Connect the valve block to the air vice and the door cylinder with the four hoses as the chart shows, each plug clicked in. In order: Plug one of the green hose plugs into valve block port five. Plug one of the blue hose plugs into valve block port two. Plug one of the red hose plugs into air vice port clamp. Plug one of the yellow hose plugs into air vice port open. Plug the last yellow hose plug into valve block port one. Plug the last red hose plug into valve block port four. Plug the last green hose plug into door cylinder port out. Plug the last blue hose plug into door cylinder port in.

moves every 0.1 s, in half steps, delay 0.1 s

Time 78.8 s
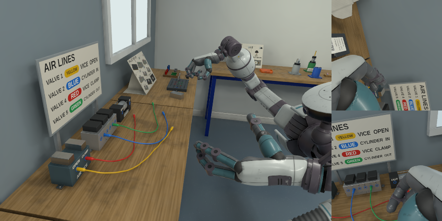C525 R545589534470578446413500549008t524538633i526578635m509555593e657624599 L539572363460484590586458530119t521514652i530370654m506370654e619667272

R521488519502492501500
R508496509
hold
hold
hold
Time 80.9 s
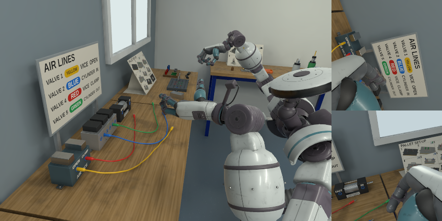C525 R568588609459579454425500566008t524538633i526578635m509555593e693625644 L516572443484484597590458508119t521514652i530370654m506370654e570667338

B509470473
B508473476
B507477479
B506481483
B505486487
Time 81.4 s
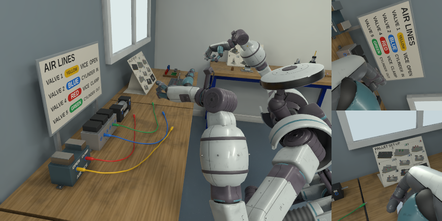C525 R580588635455579458432500573008t524538633i526578635m509555593e707625657 L514572474493484599591458500119t521514652i530370654m506370654e558667363

B503491492
B501496496
hold
hold
hold
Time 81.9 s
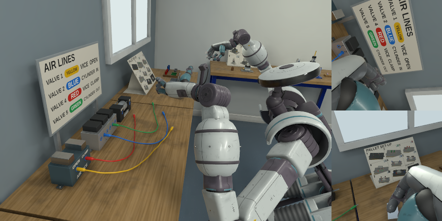C525 R583588640454579459433500574008t524538633i526578635m509555593e710625659 L513572481495484599591458498119t521514652i530370654m506370654e556667368

hold
hold
hold
hold
hold
Li499500500m500504500
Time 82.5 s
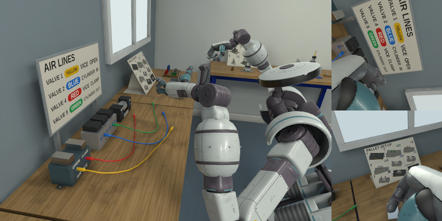C525 R583588640454579459433500574008t524538633i526578635m509555593e710625659 L513572481495484599591458498119t521514652i530370654m506370654e556667368

Li497500500m500529496
Li494500499m501562475
Li493500499m502562452
Lm502537450
Lm502514471
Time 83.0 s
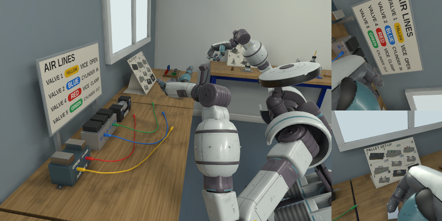C525 R583588640454579459433500574008t524538633i526578635m509555593e710625659 L513572481495484599591458498087t521514652i522371653m508441608e556667368

Lm501504490
Lm500502493
hold
hold
L499502502
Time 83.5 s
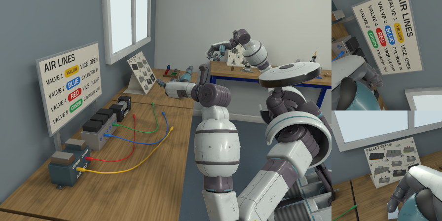C525 R583588640454579459433500574008t524538633i526578635m509555593e710625659 L513572481495484599591458498086t521514652i522371653m508446593e556667368

L499504509496502502500
L500508521493504505500
L498514531490504506500
L496520542484506507500
L497526554481510510500e481478510
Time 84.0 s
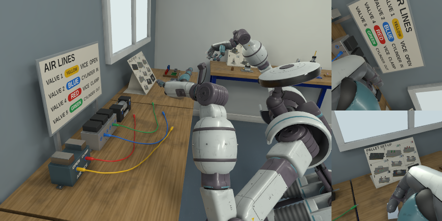C525 R583588640454579459433500574008t524538633i526578635m509555593e709625659 L513575488499492600592462498085t521514652i522371653m508446593e553665370

L497532561477512512500e480472511
L499538566473512514500e477472512
L501544570472514516500e476468518
L502550573469514517500e473466519
L502556573466516519500e473460519
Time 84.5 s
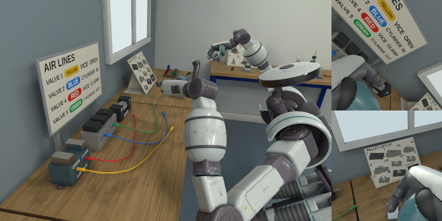C525 R583588640454579459433500574008t524538633i526578635m509555593e709625659 L513587506511518598596474494085t521514652i522371653m508446593e547657374

L503562571466516519500e475458520
L505564568466518519500e476456521
L503568562465518521500e477456519
L501568554465518521500e479454516
L502568545466516519500e482456515
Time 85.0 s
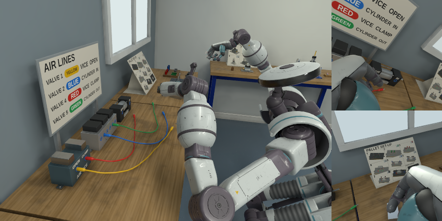C525 R583588640454579459433500574008t524538633i526578635m509555593e710625659 L514605522519548586598488485085t521514652i522371653m508446593e541648379

L501566538468516519500e485456514
L499562530469514517500e486460513
L497556521473512514500e488464512
L496548514476512514500e492468509
L497542510480510511500e494472506
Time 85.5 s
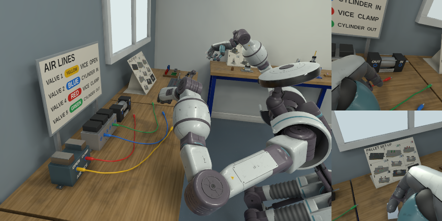C525 R583588640454579459433500574008t524538633i526578635m509555593e709625659 L514624530520574564596498472085t521514652i522371653m508446593e537635383

L497532505484506507500e495478504
L498522503490504506500e497486505
L499512502494504503500e499492502
hold
hold
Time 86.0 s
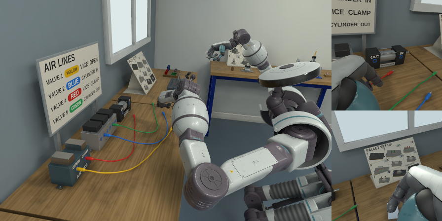C525 R583588640454579459433500574008t524538633i526578635m509555593e710624659 L514630530519580556595500468085t521514652i522371653m508446593e536632384

hold
hold
L500510500t500499500i500508502
L500524500t500496501i500512502
L500546500t500493501i500513501
L500566500t500490501i500511500
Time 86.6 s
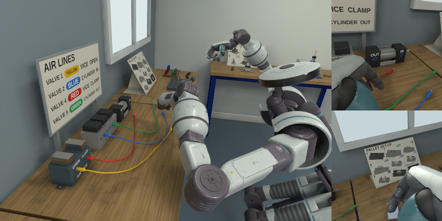C525 R583588640454579459433500574008t524538633i526578635m509555593e710625659 L514633530519580556595500468078t522511652i522381655m508446593e536633384

L500586500t500489500i500510500
L500594500t500490500i500510499e515540483
L498590499500498500500t500490500i500510493
L500574500t500490500i501510488
L502552501t500490497i502509484
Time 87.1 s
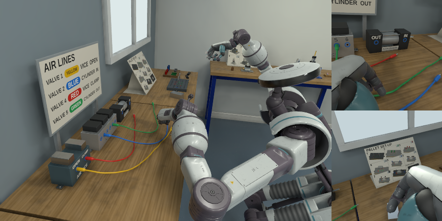C525 R583588640454579459433500574008t524538633i526578635m509555593e709625659 L513658531519580556595500469049t522493653i522401647m508446593e540645380

L501532498t501490491i503509488
L501514498t502489484i502509494
L500506500t502491483i502509498
Lt501491489i501510499
Lt500491496i500505500
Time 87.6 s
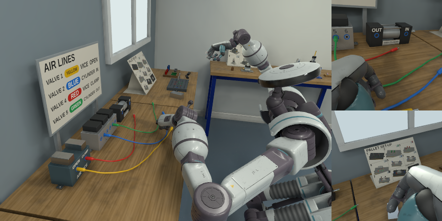C525 R583588640454579459433500574008t524538633i526578635m509555593e709625659 L514662530519580556595500469024t524475634i526417635m508446593e541647379

Lt500491499i500505500
Lt500493500e500488496
Lt500494500i500502500e500470493
Lt500498500e499458490
Lt500498500e500454488
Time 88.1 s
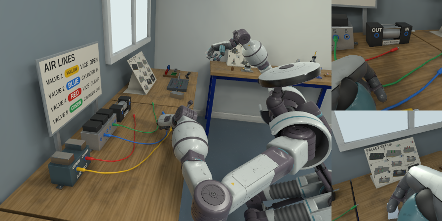C525 R583588640454579459433500574008t524538633i526578635m509555593e710625659 L514662530519580556595500469011t524465634i526421635m508446593e541644378

Lt500502500e501454491
Lt501498499i501504499m500500499e500454496
Lt500498500i500501500m501500500e500454496
Lt500498499i500502499e501454494
Lt500499500i500498500m500500501e501454498
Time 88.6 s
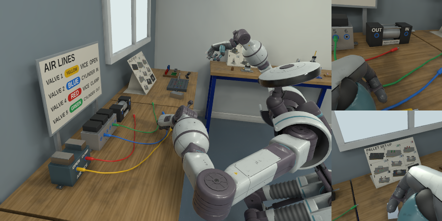C525 R583588640454579459433500574008t524538633i526578635m509555593e710625659 L514662530519580557595500469008t524463633i526423635m509446593e541629376

L500498500e501454498
Le502452501
Le503454499
Le502454504
Le502458504
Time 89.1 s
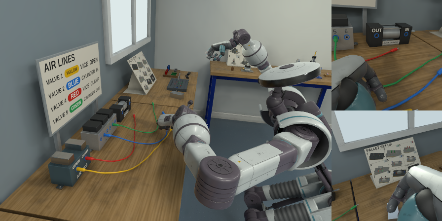C525 R583588640454579459433500574008t524538633i526578635m509555593e710625659 L514662530519580557595500469008t524462633i527421635m508446593e542617376

Le503458502
hold
hold
hold
L499500502
L503504511
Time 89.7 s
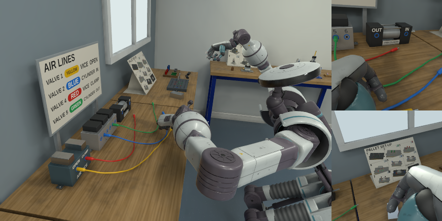C525 R583588640454579459433500574008t524538633i526578635m509555593e710625659 L513662531519580557595500469008t524462633i527421635m508446593e542612377

L507510520
L509518533501502503500e480504530
L511522541e475506539
L510520534e480504530
L507512520e488504521
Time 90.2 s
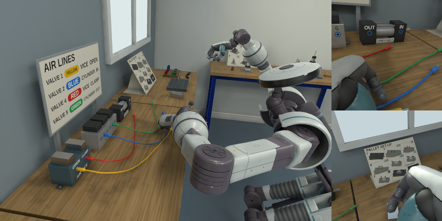C525 R583588640454579459433500574008t524538633i526578635m509555593e709625659 L516667539518580556595501468008t524462633i527421635m508446593e537613384

L504504509500500500500e494502510
hold
L500500500
hold
hold
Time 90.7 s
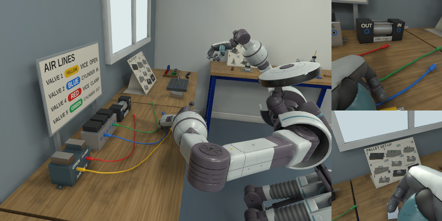C525 R583588640454579459433500574008t524538633i526578635m509555593e710624659 L516667540518581556595501468008t524462633i527421635m508446593e536613386

hold
L500504500
L500508500
L500512500
L500512500
L500512500
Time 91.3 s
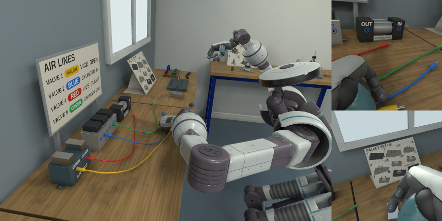C525 R583588640454579459433500574008t524538633i526578635m509555593e710625659 L516669540518580556595501468008t524462633i527421635m508446593e536615385

L501512498
L501516498i499500501
L500500500i499500502
hold
Li499500502
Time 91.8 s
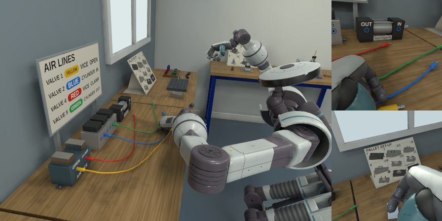C525 R583588640454579459433500574008t524538633i526578635m509555593e710625659 L516669540518581556595501468008t524462633i526422635m508446593e536615385

hold
Li499499501
hold
L500506500
L501508498
L501510498t500497500i500503500
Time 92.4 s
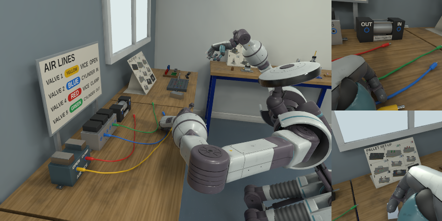C525 R584588640454579459433500574008t524538633i526578635m509555593e710625659 L516669540518580557595501468008t524462633i526421635m508446593e536615385

Lt500495500i501505500
Li500501500
Lt500501500i500499500
Lt500499499i500504499m500500499
Li500505499m500500497
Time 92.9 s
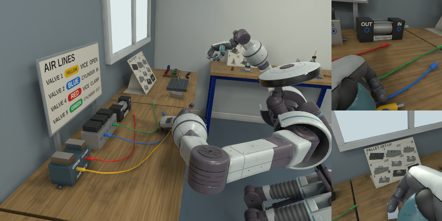C525 R584588640454579459433500574008t524538633i526578635m509555593e710625659 L516669540518580557595501468004t524459633i527422635m508446593e536615385

Lt500497499m500500496
Lt499501501i499498501m500500501
Lt499498501
Lt500497501
Lt500496500
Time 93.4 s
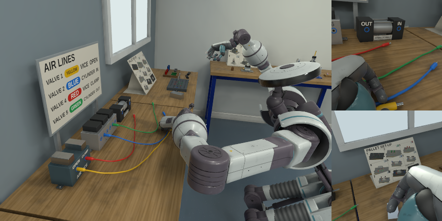C525 R584588640454579459433500574008t524538633i526578635m509555593e710625659 L516669540518580557595501468001t524456633i527424634m509446593e536615385

Lt500496500
Lt500497500
Lt500497498i500503499m500500499
Lt502490494i502511496m500500496
Lt503483490i503517492
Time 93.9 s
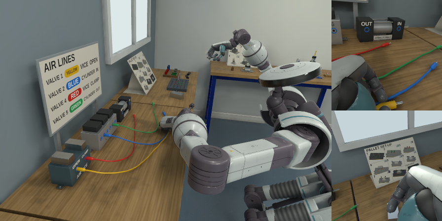C525 R584588640454579459433500574008t524538633i526578635m509555593e710625659 L516669540518580557595501468000t524453633i527424634m509446591e536615385

Lt503482489i503518491m500500496
Lt503481489m500500496
Li504518491m500500496
Lm500500496
Lm500500496
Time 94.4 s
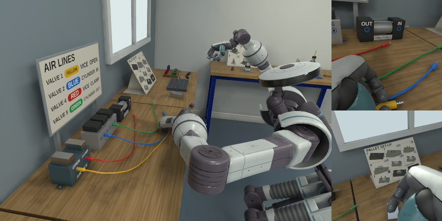C525 R583588640454579459433500574008t524538633i526578635m509555593e710625659 L516670539518581556595501468000t525452633i533425635m509446584e536616385

hold
Li496518490m500500496
hold
hold
Lt504481489i501520488m500499499
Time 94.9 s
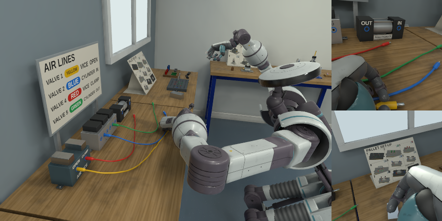C525 R584588640454579459433500574008t524538633i526578635m509555593e710624659 L516670540518580556595501468000t524451632i529425636m509446579e536615385

hold
hold
hold
L498496499499498497500
L499484497499494497500
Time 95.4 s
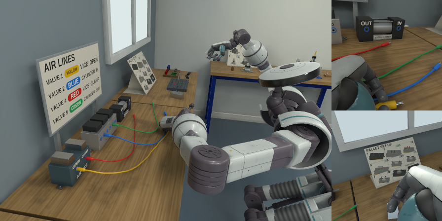C525 R583588640454579459433500574008t524538633i526578635m509555593e710625659 L516669540519580556595500468000t523452632i526425636m509445579e536615385

L499462495501490498500
L498444492502484497500t503484492i503517491m500499499e505472499
L494434490501480494500t503488494i503513493m500499498e506462497
L491432488500478493500t502491496i502511495e505464499
L482444480501476491500t503489494i503513493e506472497
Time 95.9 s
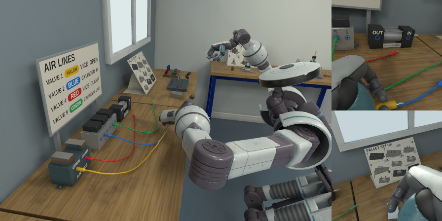C525 R583588640454579459433500574008t524538633i526578635m509555593e709625659 L515657538514579560598497481000t523452632i527425636m509444577e537610385

L470464471501472491500t503487493i503515492m500500501e508480493
L458480464501468491500t503484492i503516491e509484489
L450494459502464489500t503482490i502518489
L446500457502464489500t503481489i502520488
L447500455502464489500t504481488
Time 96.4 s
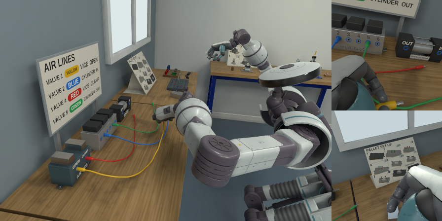C525 R583588640454579459433500574008t524538633i526578635m509555593e710625659 L503649528502577564598487513000t523452633i527425636m509444578e540606382

L449500456502464489500
L448500458501464491500e503488499
L448500458501462491500e501486503
L446500457502462489500
L448500458500464488500
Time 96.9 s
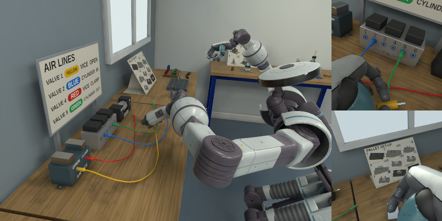C525 R583588640454579459433500574008t524538633i526578635m509555593e710624659 L489649517488576564588477542000t524452633i531425636m509444578e541605381

L446500457500464488500
L448500458501464491500
L448500458501464491500
L447500460502462489500e492490518
L447500460502462489500e491490520
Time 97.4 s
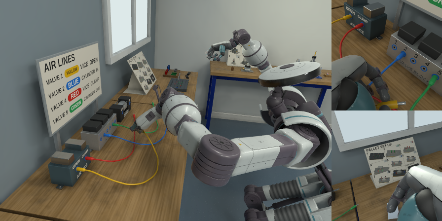C525 R583588640454579459433500574008t524538633i526578635m509555593e710624659 L473649504474576559563467570000t524452633i531425636m509444578e539604383

L448500458500464488500t504480488e492490518
L448500458500464488500
L445498459501464491500
L447500460501464491500
L448502463502466489500
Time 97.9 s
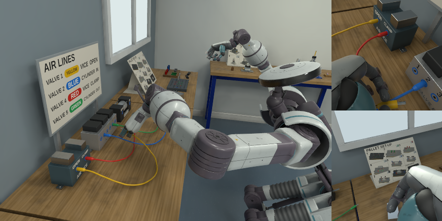C525 R583588640454579459433500574008t524538633i526578635m509555593e710624659 L458649492463579550532461586000t525452633i531425636m509444578e537603388

L449508468501468491500
L451516476500472493500
L457524487501478494500
L464530495500484496500
L471532502499490497500e486504524
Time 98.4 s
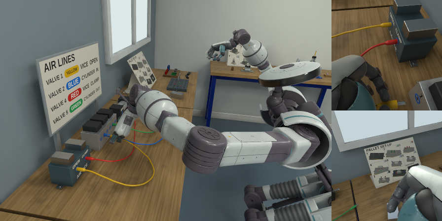C525 R583588640454579459433500574008t524538633i526578635m509555593e710624659 L445654486459581542508458590000t525452633i531425636m509444578e533605395

L481524505500494500500
L489514503500496500500t505482490i499518489
L495504501t505483490
Lt504486492i498514491m500500499
Lt504490495i497511494
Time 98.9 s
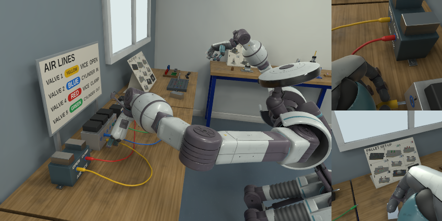C525 R583588640454579459433500574008t524538633i526578635m509555593e709625659 L442658487458581540505458590000t525452633i530425636m509444578e531605398

Lt504491495i498509495
Lm500500501
hold
hold
L496498500500508500500
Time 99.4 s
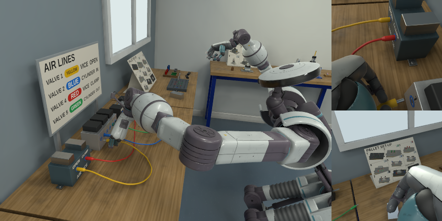C525 R583588640454579459433500574008t524538633i526578635m509555593e709625659 L442658487458581540505458591000t526452633i527425636m509444578e531605398

L491496499499518497500
L491494499500522496500
L491494499500520496500
L494498499499512497500
L498500499
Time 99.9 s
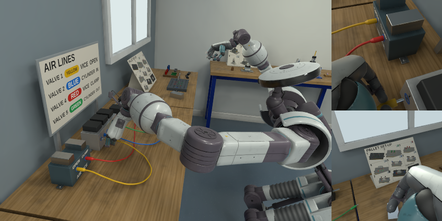C525 R583588640454579459433500574008t524538633i526578635m509555593e709625659 L440657487467583546518458589000t527452633i527425636m509444578e532606397

hold
Lt501490495
hold
hold
hold
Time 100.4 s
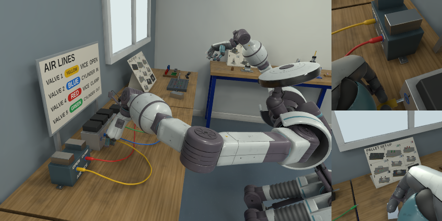C525 R583588640454579459433500574008t524538633i526578635m509555593e709625659 L440657487468583546518458589000t526452633i527425636m509444578e532606397

L497500501
L496500502500502500500
L495500501
L492500502
L489500503
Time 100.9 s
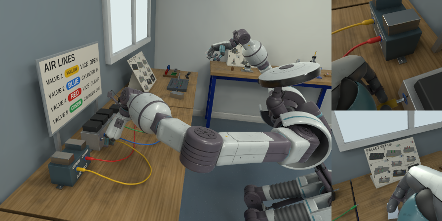C525 R583588640454579459433500574008t524538633i526578635m509555593e709625659 L439657487468583546519458589000t526452633i527425636m509444578e531606398

L492500502
Lt500490494
hold
Lt501487493i502511495
L499500502t501485491i502513493
